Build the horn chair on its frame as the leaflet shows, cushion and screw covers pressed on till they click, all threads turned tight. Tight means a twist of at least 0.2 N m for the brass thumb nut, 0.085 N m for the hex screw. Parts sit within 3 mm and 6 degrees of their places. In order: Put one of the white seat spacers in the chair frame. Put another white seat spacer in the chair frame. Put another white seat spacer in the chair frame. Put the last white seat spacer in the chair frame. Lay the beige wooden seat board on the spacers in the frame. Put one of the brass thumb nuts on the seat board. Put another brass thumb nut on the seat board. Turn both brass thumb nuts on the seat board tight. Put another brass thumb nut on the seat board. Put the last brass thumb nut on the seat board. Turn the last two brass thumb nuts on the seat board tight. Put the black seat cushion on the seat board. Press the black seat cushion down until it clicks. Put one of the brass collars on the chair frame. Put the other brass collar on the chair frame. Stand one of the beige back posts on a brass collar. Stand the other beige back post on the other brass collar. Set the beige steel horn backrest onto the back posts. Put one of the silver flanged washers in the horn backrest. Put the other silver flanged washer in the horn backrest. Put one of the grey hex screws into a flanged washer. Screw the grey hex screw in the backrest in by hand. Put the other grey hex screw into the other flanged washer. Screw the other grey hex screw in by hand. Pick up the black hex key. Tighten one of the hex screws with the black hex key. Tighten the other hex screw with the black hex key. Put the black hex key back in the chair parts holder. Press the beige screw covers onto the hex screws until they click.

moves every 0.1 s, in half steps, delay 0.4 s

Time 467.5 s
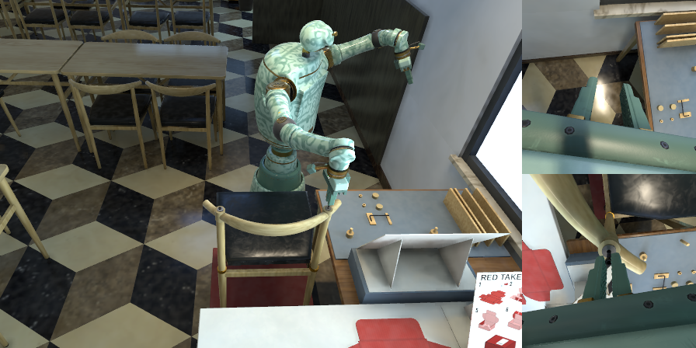C541 R573721476500600500483500599009e534686534 L692692656548587486472499404032e666669732

R500510502
R498510502
R498510500
R500510500
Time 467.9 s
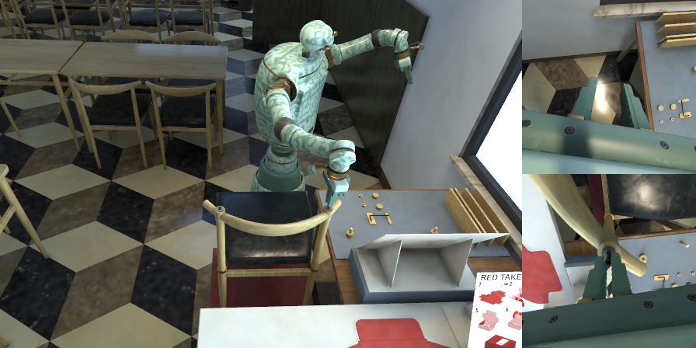C541 R573723476499600501483499598009e535687534 L692692656548587486473499404032e666669732

R500510500
R498510502
R498510502
R500506500
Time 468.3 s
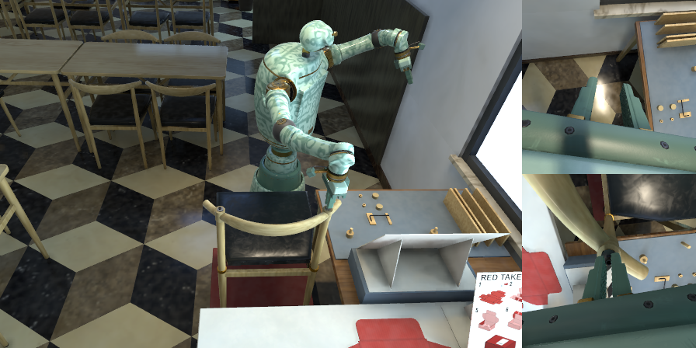C541 R573726476499600501483499599009e534688534 L692692656548587486472499404032e666669732

R500498500
hold
hold
hold
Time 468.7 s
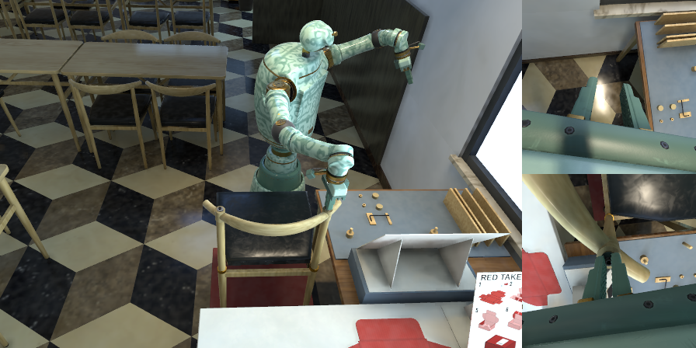C541 R573727476499600500483500599009e533689534 L692692656548587486473499404032e666669732

hold
hold
R500498500500500500510
hold
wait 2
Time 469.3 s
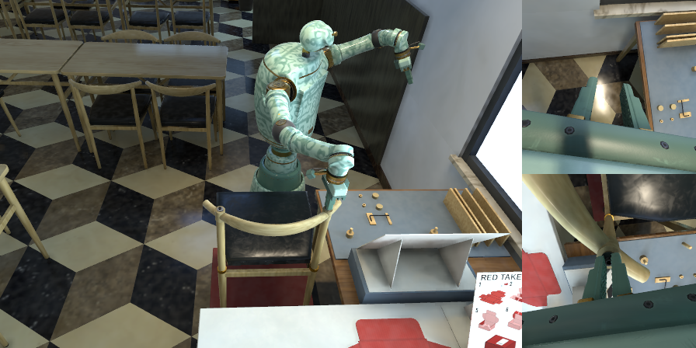C541 R573727476499600501483499599009e533689534 L692692656548587486473499404032e666669732

R498500502498500498500
hold
hold
R500498500
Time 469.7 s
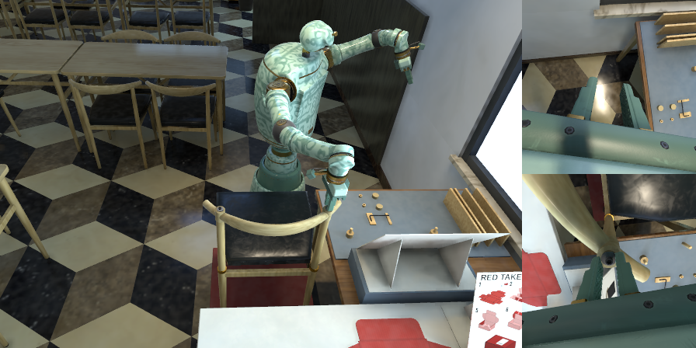C541 R573727476499600501483499599019e534689534 L692692656548587486473499404032e666669732

hold
hold
hold
R498498502500500500481
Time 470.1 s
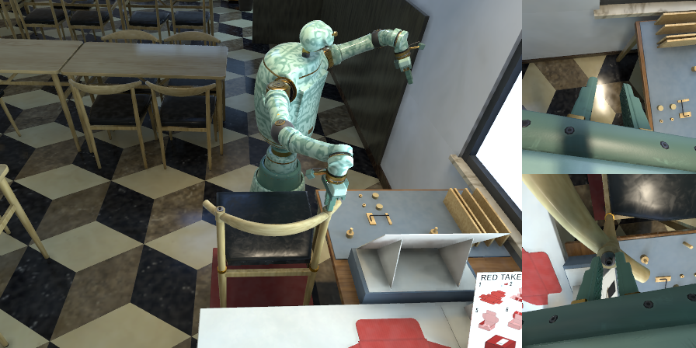C541 R573727476500600500483500599019e532689534 L692692656548587486472499404032e666669732

hold
hold
hold
R500500500500522500500
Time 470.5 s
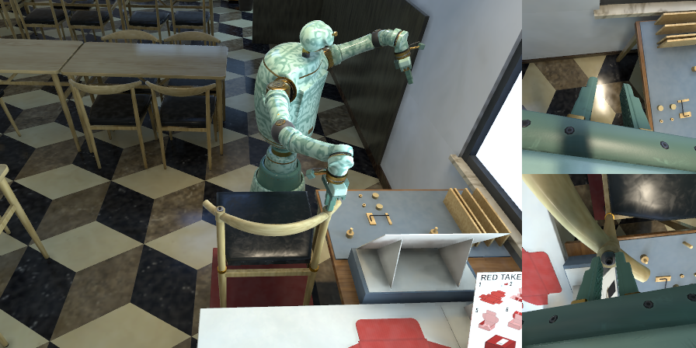C541 R573727476500600500483500599016e532689534 L692692656548587486472499404032e666669732

R500500500500564500500
R500500500500592498500
R500500500500600498500
R500500500500602500500
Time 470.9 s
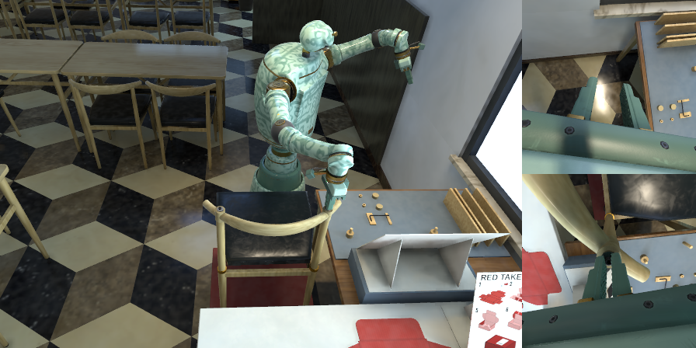C541 R573727476500600500489500599009e533689534 L692692656548587486473499404032e666669732

R500498500500602500500
R500498502500602498500
R500498502498602498500
R500498502500602500500
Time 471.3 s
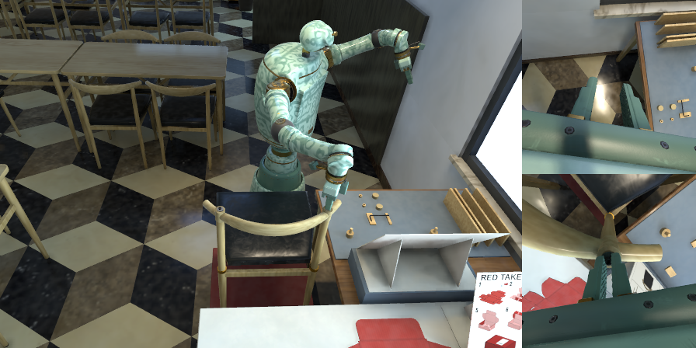C541 R573727476500600500558500582009e532688534 L692692656548587486472499404032e666669732

R500498502500602500500
R500498500500600498500
R500498500500600498500e498486502
R500498500500602498500
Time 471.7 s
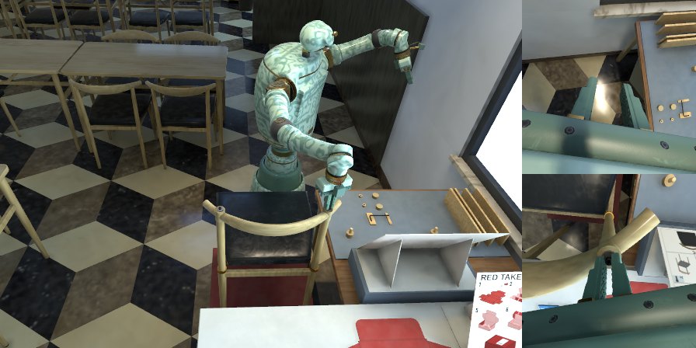C541 R573727476500600500598500518009e532687534 L692692656548587486473499404032e666669732

R500498500500602500500
R500498500498602500500
R502498500498602498500
R500498500500554498500
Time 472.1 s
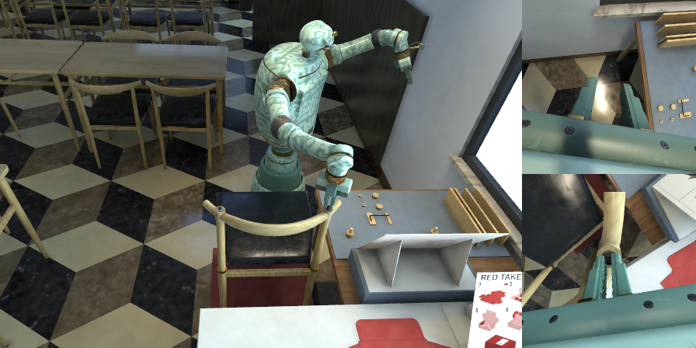C541 R573727476500600500584500445009e531685534 L692692656548587486472499404032e666669732

R502498500500468500500
R502498500498434500500
R500498500500458500500
hold
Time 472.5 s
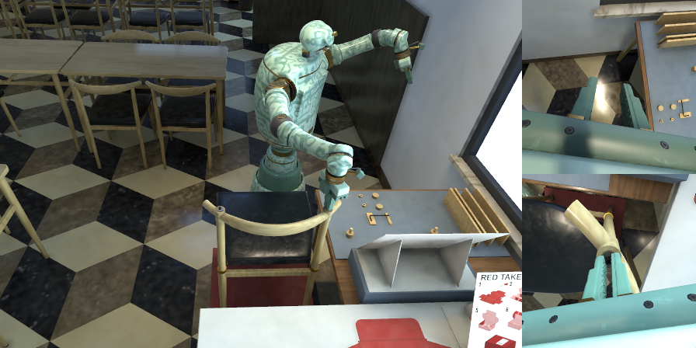C541 R573727476500600500535500406009e531684534 L692692656548587486472499404032e666669732

hold
hold
R502498500500452500510
R502498500500406500500
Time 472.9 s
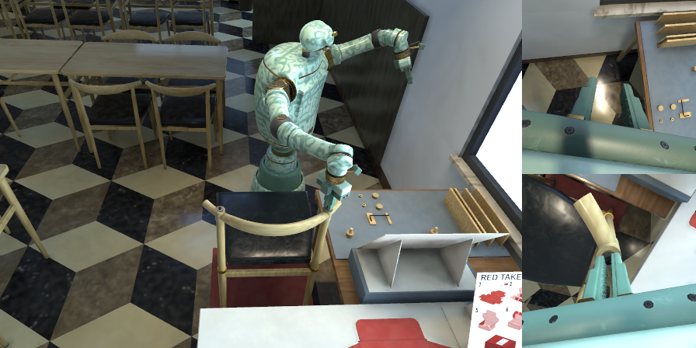C541 R573727476500600500561500421009e531684534 L692692656548587486473499404032e666669732

R500498500500390500500
R498500502500390500500
R498500502500388500500
R498500500498388502500
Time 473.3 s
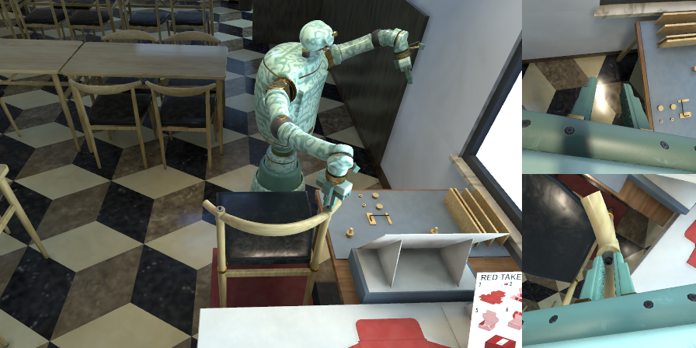C541 R573727476500600500584500446019e532685534 L692692656548587486473499404032e666669732

R500500500498388502500e498502500
R500498502500390500500
R498498502502390500500
R498500500500388502500
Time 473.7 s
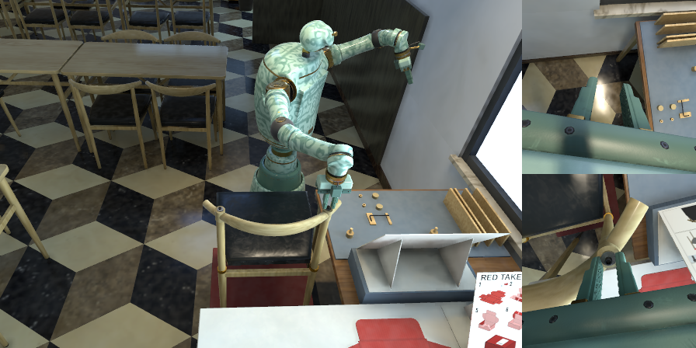C541 R573727476500600500596500527019e532687534 L692692656548587486473499404032e666669732

R500500500500388502500
R500500502500388500500
R500500502500390500500
R498498500498390500500
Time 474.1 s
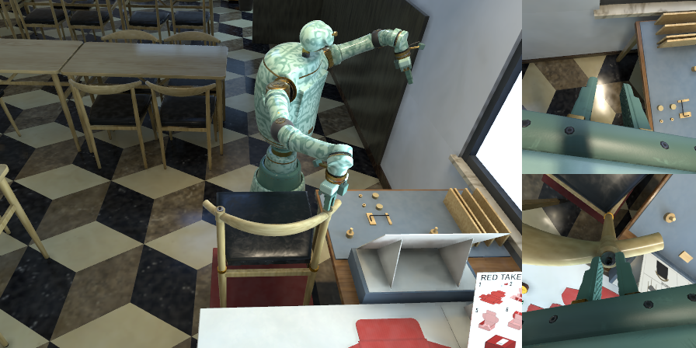C541 R573727476500600500545500589019e532688534 L692692656548587486472499404032e666669732

R500498500500390500500
R498500502500390502500
R500500502500388502500
R500500500500388500500
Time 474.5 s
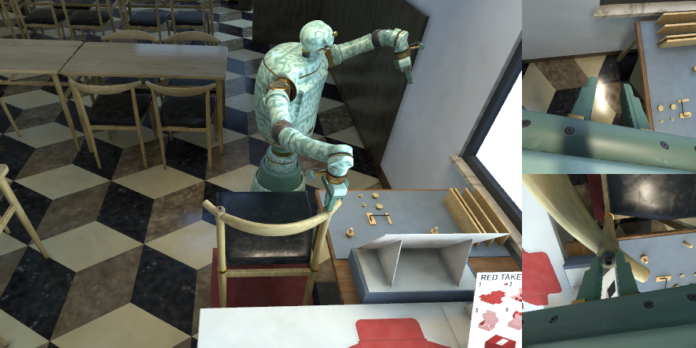C541 R573727476501600500463500593019e533690534 L692692656548587486472499404032e666669732

R500498500500390500500
R498498502498390500500e496502497
R500498502500388500500
R498500500500388500500
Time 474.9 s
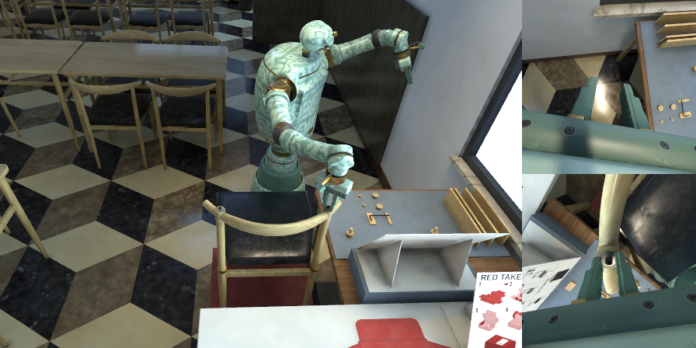C541 R573727476500600500406500535019e534692534 L692692656548587486473499404032e666669732

R500500500500390500500
R500500500500390500500
R500500502500388500500
R500498502500404500500
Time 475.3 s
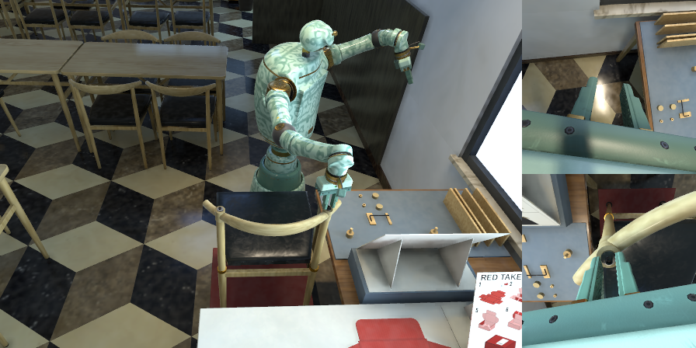C541 R573727476500600500411500454019e534693534 L692692656548587486472499404032e666668732

R498498500500482500500
R500500500500564500481
R498498500500604500500
R500498502500612500500
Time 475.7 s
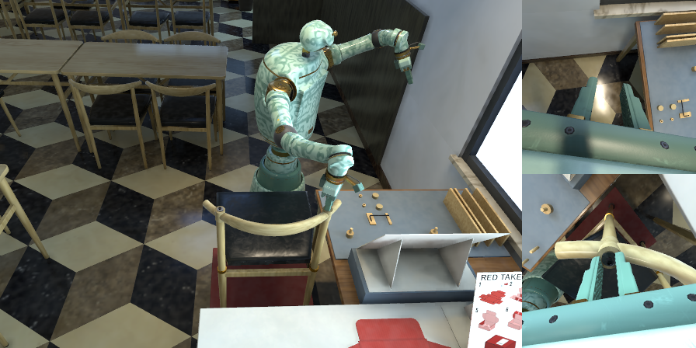C541 R573727476500600500471500404019e536695534 L692692656548587486472499404032e666669732

R500498502500612500500
R500498502500610500500
R500498502500612500500
R500498502498612500500
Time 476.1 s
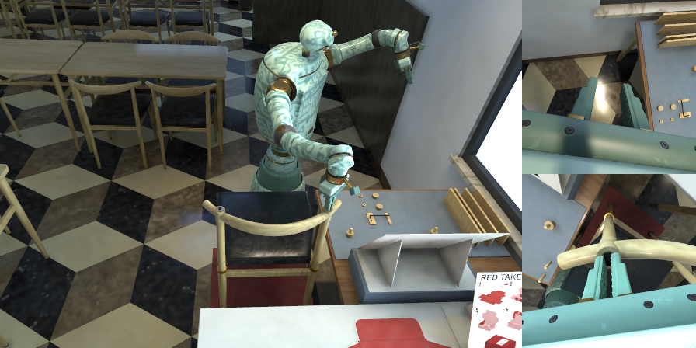C541 R573727476500600500420500441009e535694534 L692692656548587486473499404032e666668732

R500498502500610500500
R500498502500612498500
R500498502500612498500e494486497
R500498502500610500500
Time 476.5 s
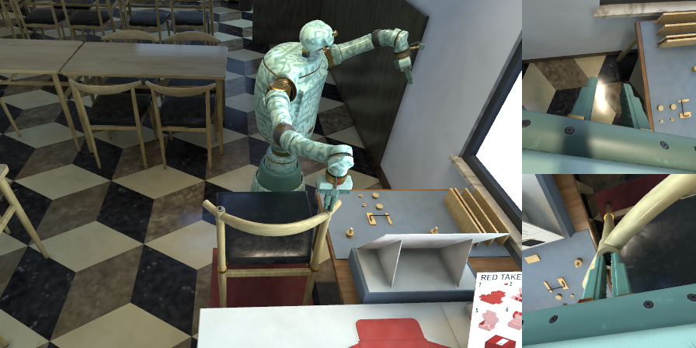C541 R573727476500600500402500520009e534692534 L692692656548587486472499404032e666668732

R500498502500612500500
R500498500500610498500
R500498500500610498500
R500498500500604500500
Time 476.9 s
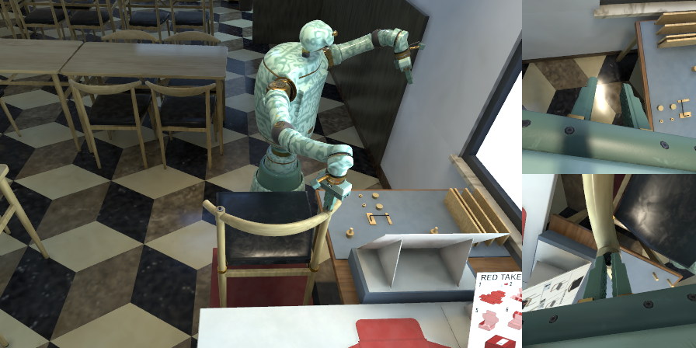C541 R573727476500600500449500586009e533690534 L692692656548587486472499404032e666669732

R500498500500566500500
hold
hold
hold
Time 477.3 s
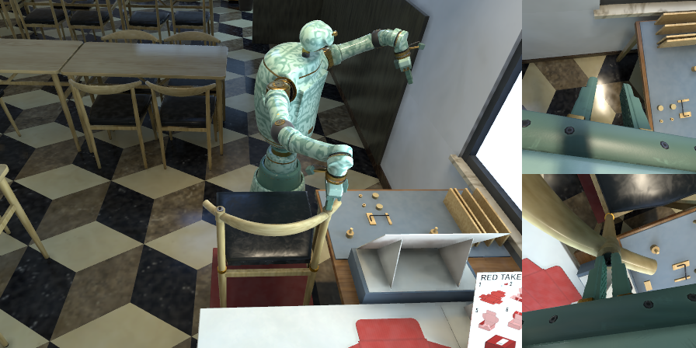C541 R573727476500600500528500596009e532689534 L692692656548587486473499404032e666669732

R502498500500546498500
R502498500498594498500
R500498500498610500500
R500498500500610500500
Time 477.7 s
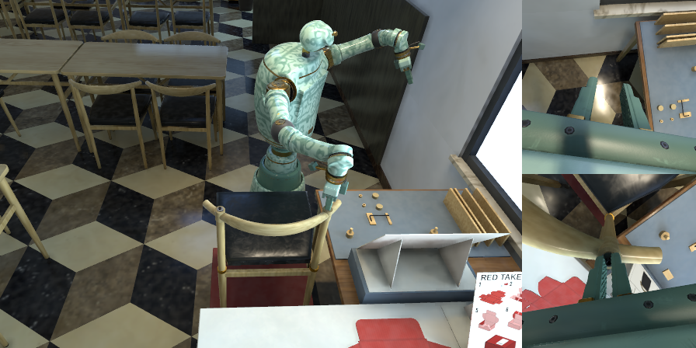C541 R573727476500600500537500593009e532689534 L692692656548587486472499404032e666669732

R500498500500612498500e498488500
R500498500500612498500
R500498500500612498500
R500498500498610500500
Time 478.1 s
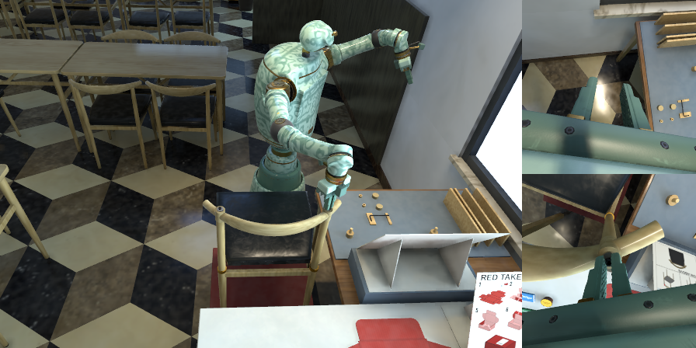C541 R573727476500600500591500542009e532688534 L692692656548587486473499404032e666669732

R500496500498610500500
R500496500500610498500
R500496500500612498500
R500496500498596500500
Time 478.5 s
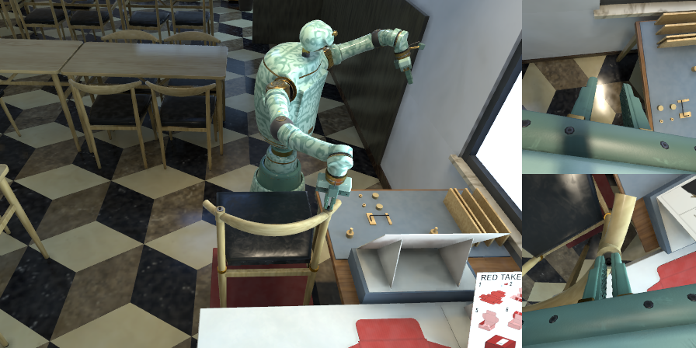C541 R573727476500600500592500460009e531686534 L692692656548587486473499404032e666668732

R500496500498518500500e498494500
R500496500500434500510
R500496500500396500500
R500498500500388500500
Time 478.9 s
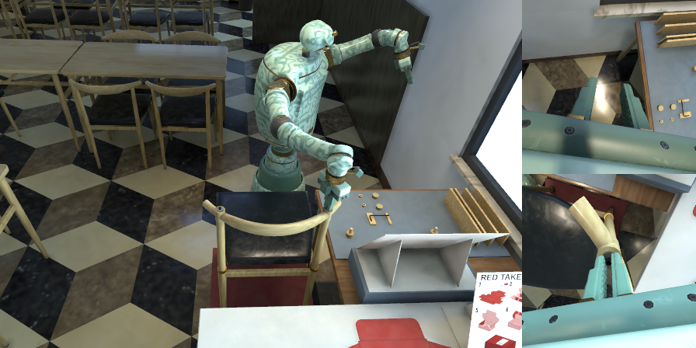C541 R573728476500600500536500407009e531684534 L692692656548587486473499404032e666668732

R498500500500390500500
R498500502500388500500
R500500502500388502500
R500500500500388502500
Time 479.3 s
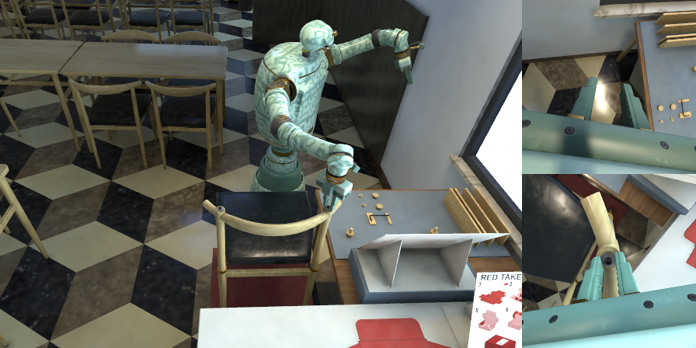C541 R573727476500600500584500446019e531685534 L692692656548587486473499404032e666668732

R500498500500390500500e502502500
R498500502500390500500
R498498502500390500500
R498500500500388502500
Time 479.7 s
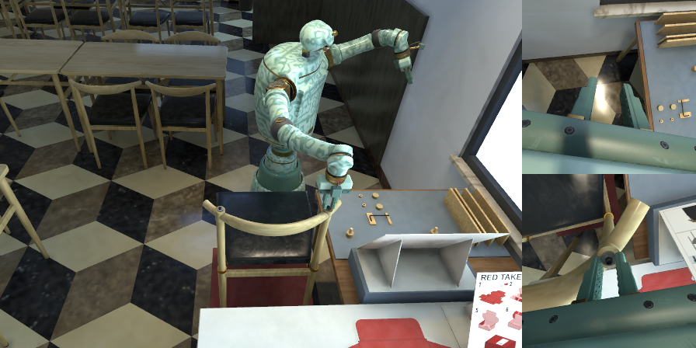C541 R573727476500600500596500527019e532687534 L692692656548587486473499404032e666668732

R500500500498388500500
R500500502500388500500
R498498502500390502500
R500498500500390502500
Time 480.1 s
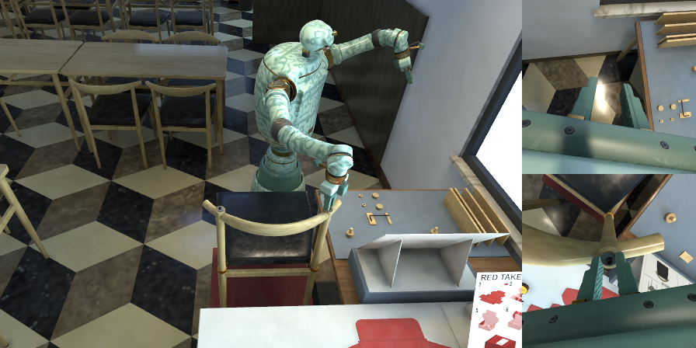C541 R573727476500600500545500589019e532688534 L692692656548587486472499404032e666668732

R500500500500390500500
R500500500500388500500
R500500502500388500500e498500500
R500498502498390500500
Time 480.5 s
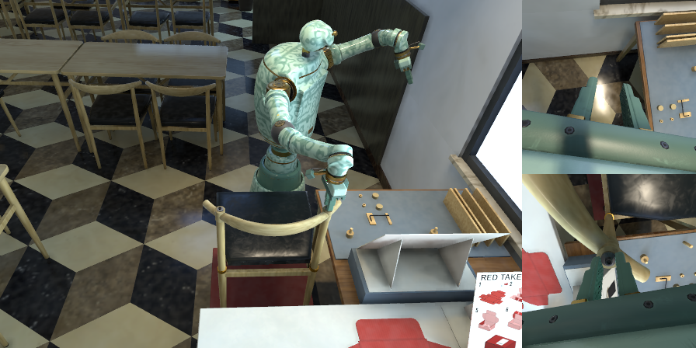C541 R573727476500600500464500593019e533690534 L692692656548587486472499404032e666668732

R500498502498390500500
R498498500500388500500
R498498500500388500500
R500500500500390500500
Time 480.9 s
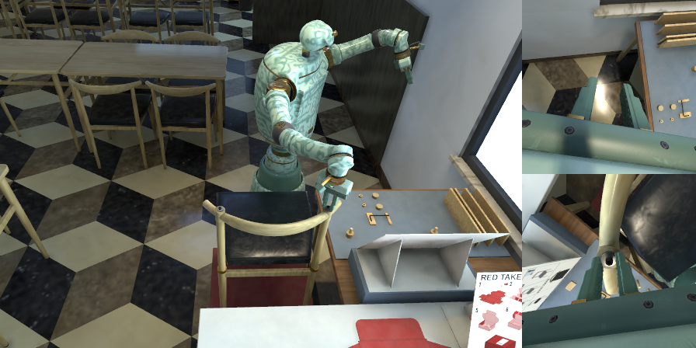C541 R573727476500600500406500535019e533691534 L692692656548587486472499404032e666669732

R500500502500390502500
R500500502500388502500
R500500500500390500500
R500500500500404500500
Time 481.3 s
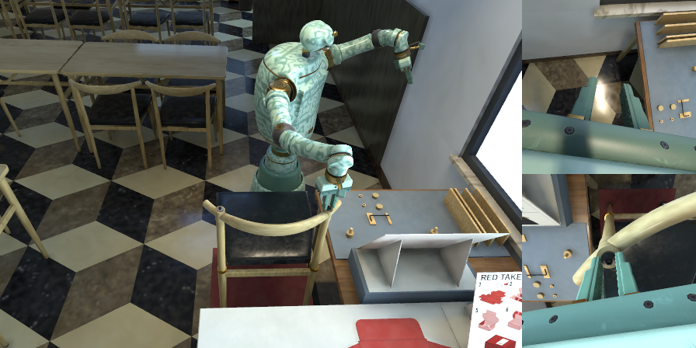C541 R573727476500600500411500454019e534693534 L692692656548587486472499404032e666669732

R498498502500482500500
R498498502500558500500
R498498500500558500500
hold
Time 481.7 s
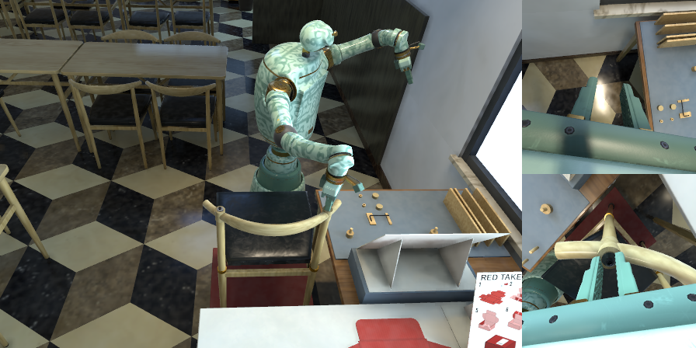C541 R573727476500600500471500404019e536695534 L692692656548587486472499404032e666669732

hold
hold
R500498502500546500481
R500498502500594500500
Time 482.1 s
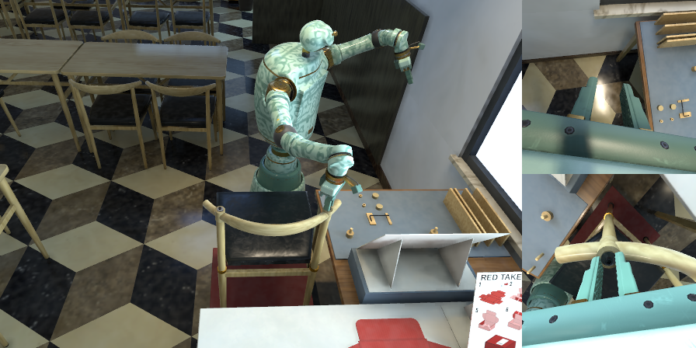C541 R573727476500600500444500417019e535694534 L692692656548587486472499404032e666669732

R500498502498610498500
R500498500498612498500
R500498500500612498500
R500498500500610500500
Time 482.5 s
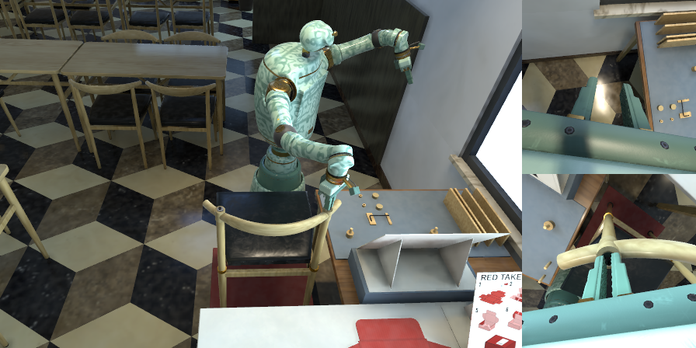C541 R573727476499600500420500440009e535694534 L692692656548587486472499404032e666669732

R500498500500612500500
R500498500500612500500
R500498500500610498500
R500498500500610498500e492486501
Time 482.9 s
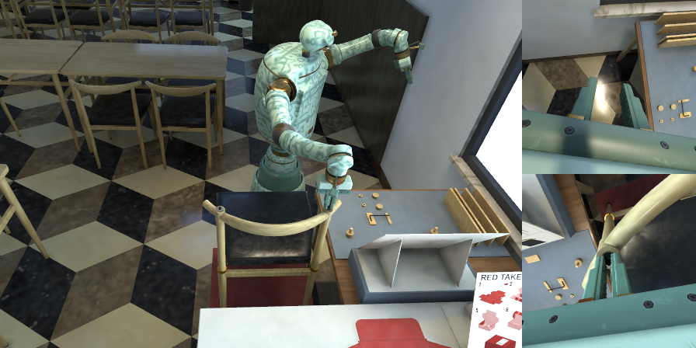C541 R573727476500600500402500520008e533692534 L692692656548587486472499404032e666669732

R500498500500610500500
R500498500500610500500
R500498500500612500500
R500498500500612498500
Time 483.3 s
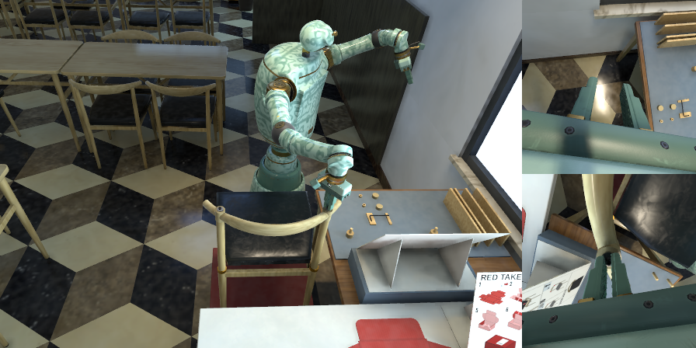C541 R573727476500600500449500586008e533690534 L692692656548587486472499404032e666669732

R500498500500610498500
R500498500500612500500
R500498500500612500500
R500498500498612500500
